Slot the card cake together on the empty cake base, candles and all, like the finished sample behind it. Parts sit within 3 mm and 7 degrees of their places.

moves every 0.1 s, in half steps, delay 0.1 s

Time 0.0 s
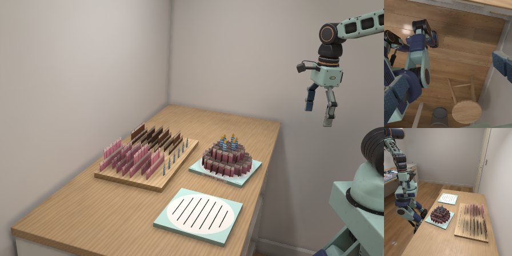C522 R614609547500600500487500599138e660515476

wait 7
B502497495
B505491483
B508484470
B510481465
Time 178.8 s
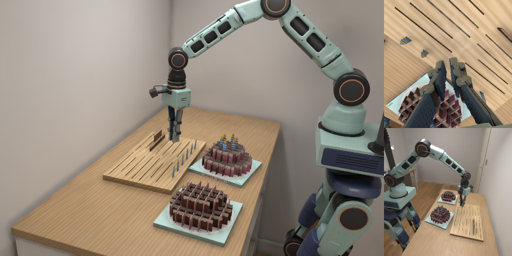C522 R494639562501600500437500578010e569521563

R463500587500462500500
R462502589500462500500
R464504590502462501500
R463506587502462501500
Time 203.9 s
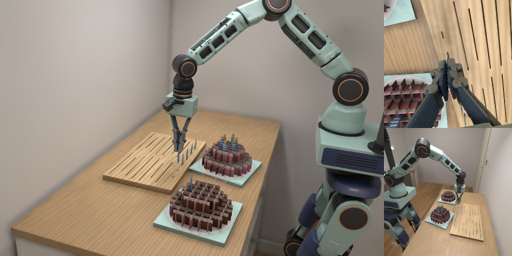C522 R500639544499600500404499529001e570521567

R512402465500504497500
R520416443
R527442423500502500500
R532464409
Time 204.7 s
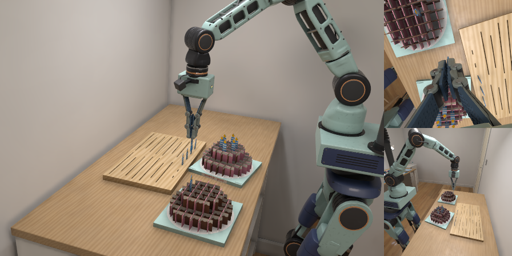C522 R511616514500600500406500533001e581507553

R535508403498502499500e492506464
R528508413498502499500e489508470
R519510439
R512510462
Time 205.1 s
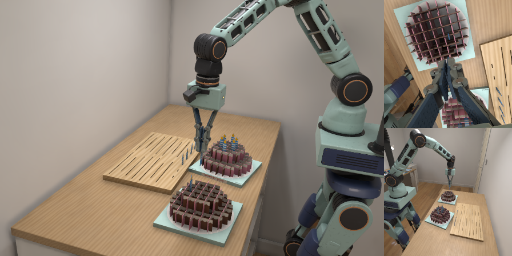C522 R518618494500600500406500535001e580508545

R506506484
hold
hold
hold
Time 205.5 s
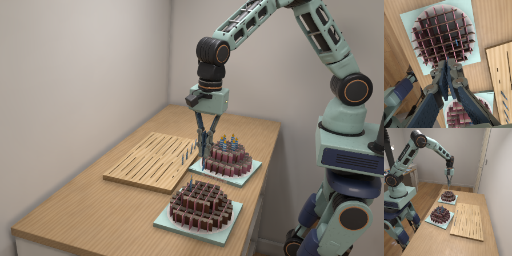C522 R519619491500600499406501535001e579509542

R500510500
R497522500
R497540500
R500550500500502500500
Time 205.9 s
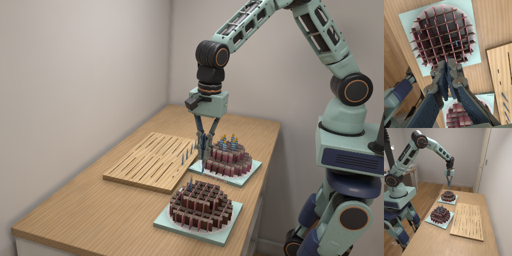C522 R519622491500600499406501535001e578509542

R500544500
R500528500
R502514501
hold
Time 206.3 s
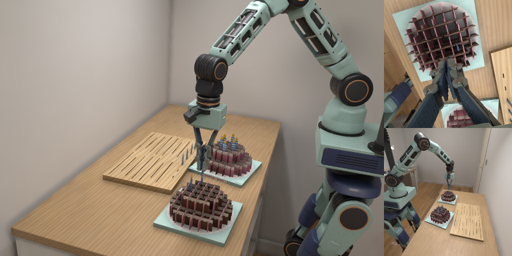C522 R519630491501600500406501535001e574513541

R500500500
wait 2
R500502500500498500500
R499506502
R499508502
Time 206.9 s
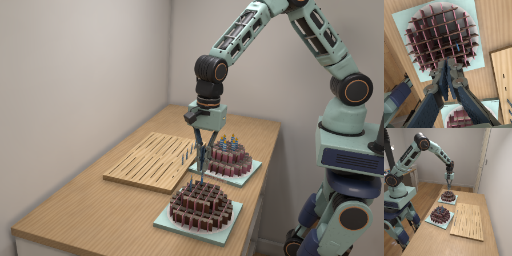C522 R519630491500600499406501535001e574513541

R500508500
R500508500
R500508500
R500508500
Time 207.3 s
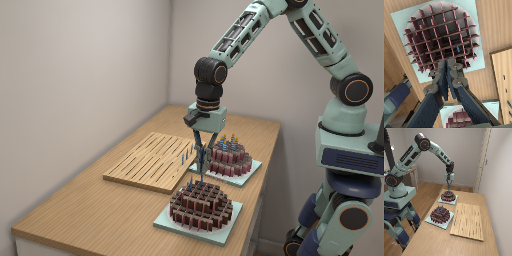C522 R519632491500600499406501535001e573513541

R500508500
R500508500
R500508500
R500508500
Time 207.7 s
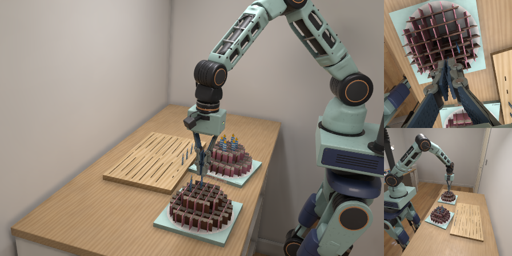C522 R519634491500600499406501535001e572514541

R500510500
R500510500
R500508500
hold
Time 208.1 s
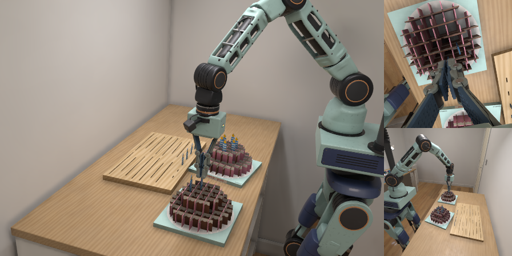C522 R519636491500600499406501535001e572515541

R500502500
hold
hold
R500500500500500500510
R500500500500500500504
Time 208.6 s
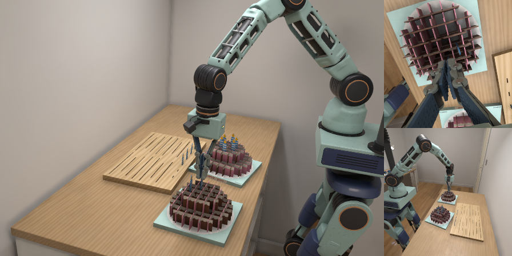C522 R519637491500600499406501535001e571515540

R500498500
R500488500
R500476503
R495458517
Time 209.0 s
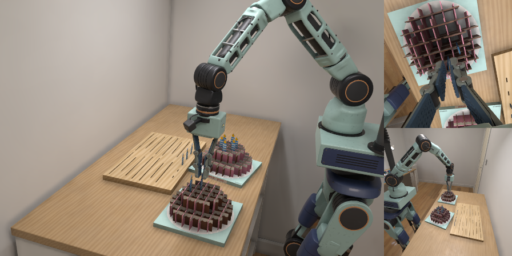C522 R519635491500600499406501535010e572515541

R491448535500498500500
R486458562
R482478588
R478492601
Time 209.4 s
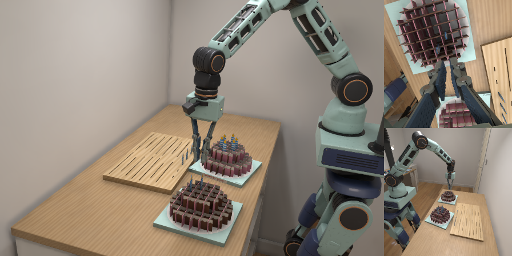C522 R517626501500600499406500534010e576510545

R478496601501498498500
R478500601
R477500599502498501500
R478502601502498501500
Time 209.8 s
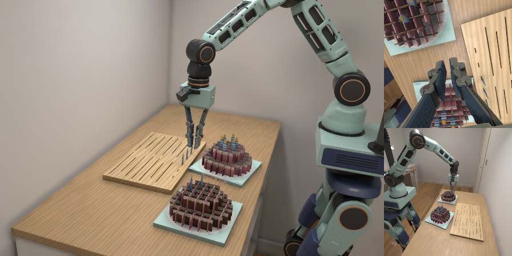C522 R511625526500600499405500533010e579509558

R478502601e502510547
R477510599
R478520595500498500500
R483542578
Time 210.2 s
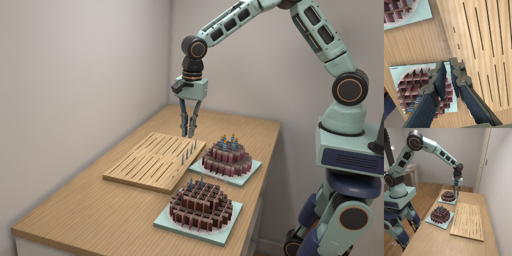C522 R506627547500600499405500531010e579512568

R486564562502498501500
R491578537
R494576519
R498556506502498501500
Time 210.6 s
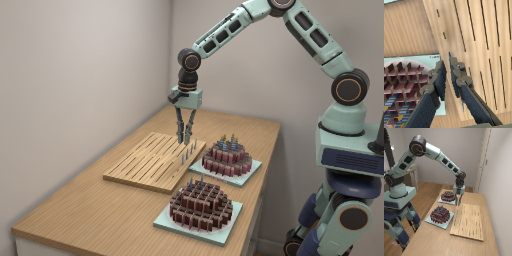C522 R504641556500600499405500530010e575518572

R499536504
R500514503
hold
R500500500
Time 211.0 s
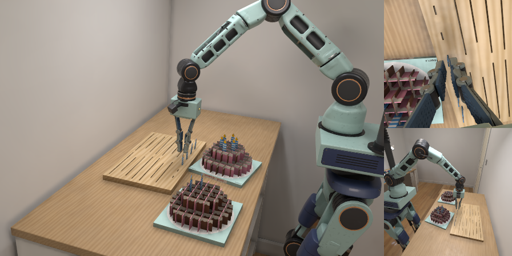C522 R504647557500600500404500530010e571522573

hold
hold
hold
R500504500
R500512500
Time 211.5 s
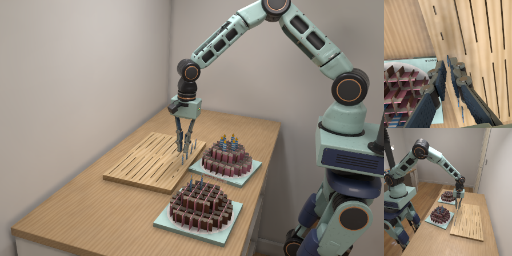C522 R504648557499600500404499530010e571522573

R500522500501500498500
R500526500500500497500
R498524499
R500516500
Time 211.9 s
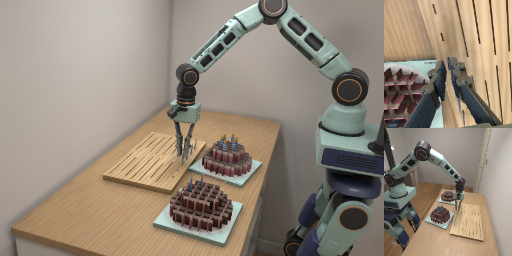C522 R504652557501600500404501530010e569525573

hold
hold
R500500500
R500500500500500500490
hold
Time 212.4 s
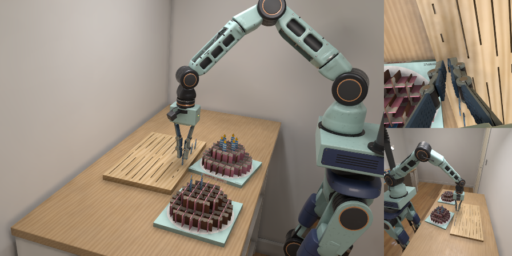C522 R504654557501600500404501530010e568526573

hold
hold
hold
hold
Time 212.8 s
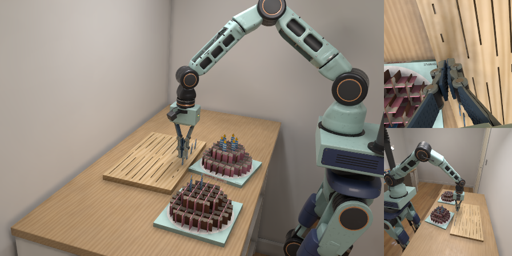C522 R504654557501600500404501530001e568526573

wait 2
R500488500
R500472500
R500444500
R500422500
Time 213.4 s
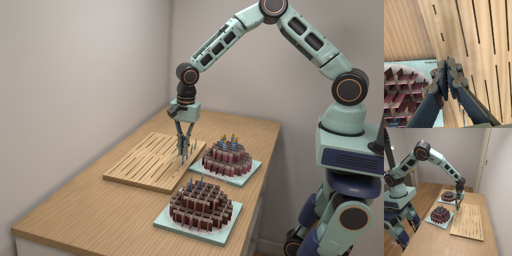C522 R504647556500600500404500530001e571522573

R501404496
R502400489500502500500
R505404470
R508414446501502498500
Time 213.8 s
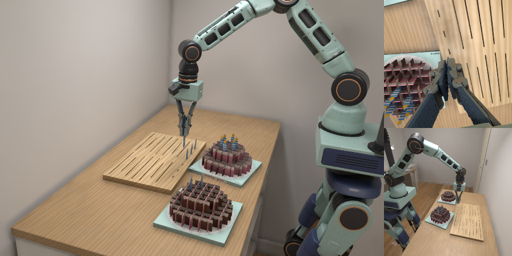C522 R504629555500600500405500530001e577515571

R510438421501502498500
R512460404e506484466
R513482400498502499500
R514494396
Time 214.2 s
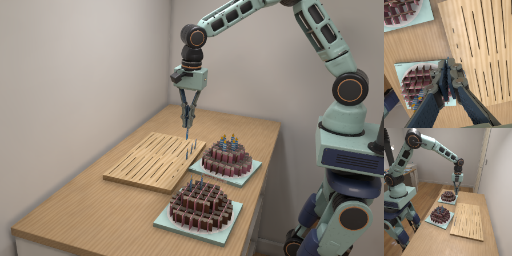C522 R507617537500600501405500531001e582509563

R514500393500502500500
R514500393
R513500394499502502500
R513500394
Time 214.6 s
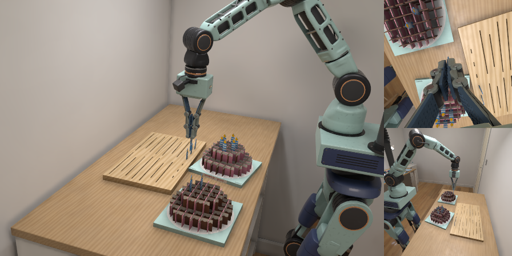C522 R510616512500600501406500533001e579509551

R514502393499502502500
R514502396
R515506401498502499500
R513508413
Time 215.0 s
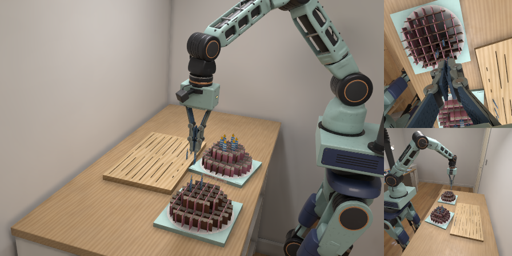C522 R513617492500600501406500534001e576510543

R509512438499502502500
R505510461
R500504484
hold
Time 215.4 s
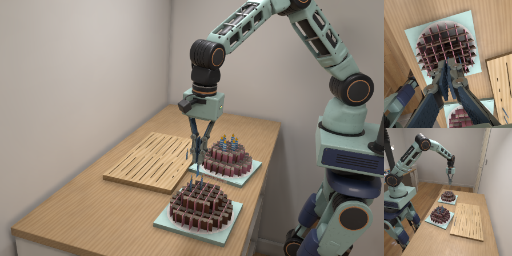C522 R515619480500600501406500535001e574514535

R500500500
hold
hold
R500510500
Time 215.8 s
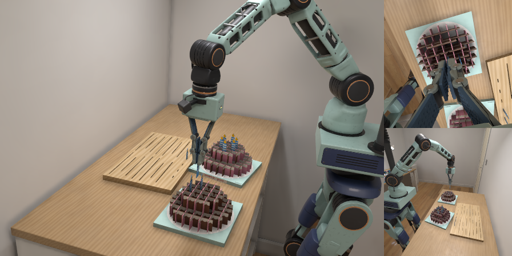C522 R515619480500600501406500535001e573514535

R497522500
R497538500
R500550500
R500546500
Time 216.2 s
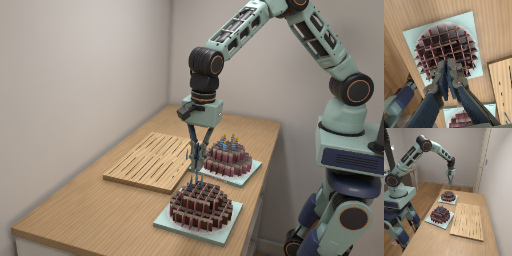C522 R515625480500600501406500535001e572515535

R500528500
R502512501
R502504501
hold
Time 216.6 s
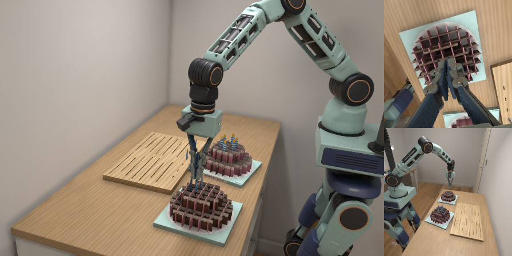C522 R515630480500600501406500535001e570518534

hold
R498500499
R500504500
R500508500
R500508500
R501508498
